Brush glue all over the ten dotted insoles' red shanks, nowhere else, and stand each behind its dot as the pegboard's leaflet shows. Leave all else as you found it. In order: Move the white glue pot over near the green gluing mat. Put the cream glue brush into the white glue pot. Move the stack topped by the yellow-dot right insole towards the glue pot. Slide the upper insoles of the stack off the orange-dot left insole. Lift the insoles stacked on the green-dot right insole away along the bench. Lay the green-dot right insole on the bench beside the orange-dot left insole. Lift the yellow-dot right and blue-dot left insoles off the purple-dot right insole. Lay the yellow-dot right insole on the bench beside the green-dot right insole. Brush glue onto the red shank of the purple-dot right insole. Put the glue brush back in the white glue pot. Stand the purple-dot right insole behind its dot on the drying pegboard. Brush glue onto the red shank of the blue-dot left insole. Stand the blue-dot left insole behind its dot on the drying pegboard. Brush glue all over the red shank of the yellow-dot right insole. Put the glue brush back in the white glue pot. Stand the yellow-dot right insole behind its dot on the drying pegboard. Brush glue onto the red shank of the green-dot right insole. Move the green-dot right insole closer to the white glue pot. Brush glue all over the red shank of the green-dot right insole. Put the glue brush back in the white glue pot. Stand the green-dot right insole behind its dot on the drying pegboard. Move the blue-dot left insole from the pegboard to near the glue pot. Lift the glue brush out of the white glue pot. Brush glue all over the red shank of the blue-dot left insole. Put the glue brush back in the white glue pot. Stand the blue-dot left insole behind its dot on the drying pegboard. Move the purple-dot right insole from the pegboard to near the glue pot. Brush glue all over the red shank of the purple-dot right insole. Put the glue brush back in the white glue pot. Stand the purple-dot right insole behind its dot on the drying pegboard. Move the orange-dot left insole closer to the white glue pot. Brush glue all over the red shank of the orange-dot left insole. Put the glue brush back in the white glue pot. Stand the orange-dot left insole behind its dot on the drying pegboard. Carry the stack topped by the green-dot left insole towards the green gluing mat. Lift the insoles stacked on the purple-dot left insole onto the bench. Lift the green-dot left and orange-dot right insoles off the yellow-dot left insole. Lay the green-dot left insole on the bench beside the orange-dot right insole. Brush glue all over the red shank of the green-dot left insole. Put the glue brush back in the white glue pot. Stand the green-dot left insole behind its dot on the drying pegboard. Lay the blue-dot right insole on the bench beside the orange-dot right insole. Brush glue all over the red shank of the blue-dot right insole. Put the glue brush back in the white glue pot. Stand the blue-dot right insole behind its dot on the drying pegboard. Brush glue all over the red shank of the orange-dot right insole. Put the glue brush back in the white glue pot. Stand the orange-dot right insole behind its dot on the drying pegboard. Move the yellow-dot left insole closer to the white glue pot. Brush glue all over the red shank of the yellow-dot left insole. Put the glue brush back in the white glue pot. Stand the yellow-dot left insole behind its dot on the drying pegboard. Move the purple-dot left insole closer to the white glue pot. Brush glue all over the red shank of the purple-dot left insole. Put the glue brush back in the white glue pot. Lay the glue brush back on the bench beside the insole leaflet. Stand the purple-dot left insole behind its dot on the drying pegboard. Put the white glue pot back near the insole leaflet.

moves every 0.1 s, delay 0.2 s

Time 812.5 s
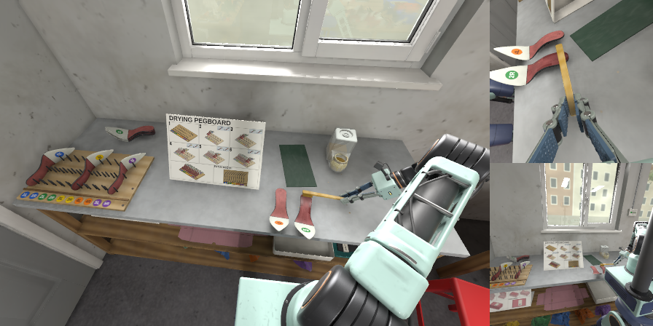C549 R608685358429570502521519596013e608577315 E506549

R503504509498499499500
R504505516497500499500
R505504516
R504504516
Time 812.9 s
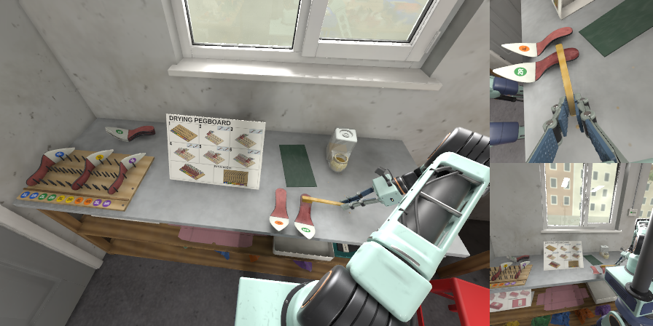C549 R607685353429571501521520596013e608573314 E506549

R504504516501500499500
R504504516502500499500
R502499507502500499500
R498492492
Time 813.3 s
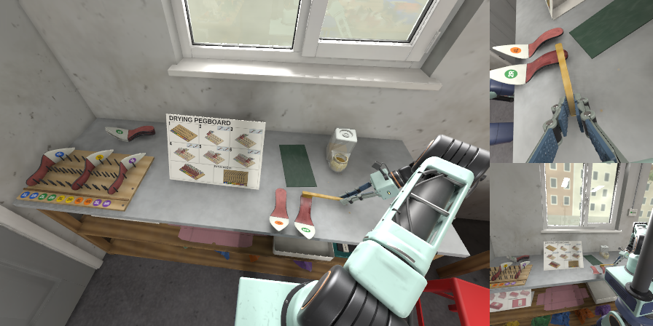C549 R609687361430571500521521595013e607580317 E506549

R494490477
R491493467
R493498475
R499502493
